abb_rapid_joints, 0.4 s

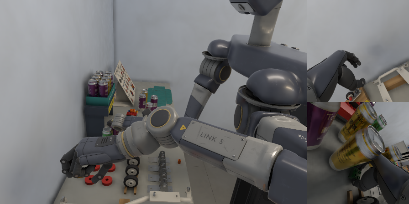R joints -32 35 66 62 -67 -94 99, 406 -316 837, -13 8 -99, -54 -84 0, 25, tips 15 25 124, 23 65 126, 7 66 125, -9 40 61, -21 39 55. L joints 81 99 -93 126 42 -48 70, 493 270 1192, 37 0 -93, -93 0 -37, 41, tips 15 -19 124, 24 -75 126, 7 -75 126, -10 -40 66, -21 -39 60. Torso joints 715. Base. Camera 350 659 1568, -2 -91 -42, -100 -1 6
T_ROB_R: MoveAbsJ [-32.5,34.5,65.9,61.9,-66.6,-94.4,99.2], vmax, fine, tool0;
T_ROB_R: g_MoveTo 25.3;
T_ROB_R: Set_thumb [14.7,25.0,124.2];
T_ROB_R: Set_index [22.9,65.0,125.6];
T_ROB_R: Set_middle [6.7,65.7,124.8];
T_ROB_R: Set_ring [-9.4,40.3,61.5];
T_ROB_R: Set_little [-20.6,39.1,55.5];
T_ROB_L: MoveAbsJ [80.5,99.0,-92.5,125.5,41.7,-47.8,69.6], vmax, fine, tool0;
T_ROB_L: g_MoveTo 41.4;
T_ROB_L: Set_thumb [15.0,-18.5,124.2];
T_ROB_L: Set_index [23.8,-75.1,125.5];
T_ROB_L: Set_middle [6.5,-74.9,125.7];
T_ROB_L: Set_ring [-9.7,-40.2,65.7];
T_ROB_L: Set_little [-21.2,-38.7,59.6];
Set_torso [714.9];
Set_base [0.0,0.0,0.0];

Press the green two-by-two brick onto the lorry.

T_ROB_R: MoveAbsJ [-34.8,36.5,66.3,69.5,-68.8,-99.3,93.3], vmax, fine, tool0;
T_ROB_R: g_MoveTo 10.3;
T_ROB_R: Set_thumb [18.8,61.2,109.4];
T_ROB_R: Set_index [20.4,44.0,117.6];
T_ROB_R: Set_middle [5.5,47.8,116.9];
T_ROB_R: Set_ring [-10.4,40.3,58.5];
T_ROB_R: Set_little [-20.4,39.1,53.0];
T_ROB_L: MoveAbsJ [80.6,98.9,-92.7,125.5,41.5,-47.8,69.6], vmax, fine, tool0;
T_ROB_L: g_MoveTo 41.9;
T_ROB_L: Set_thumb [15.1,-17.8,124.3];
T_ROB_L: Set_index [23.8,-75.0,125.5];
T_ROB_L: Set_middle [6.5,-74.8,125.8];
T_ROB_L: Set_ring [-9.7,-40.3,65.8];
T_ROB_L: Set_little [-20.9,-38.7,59.5];
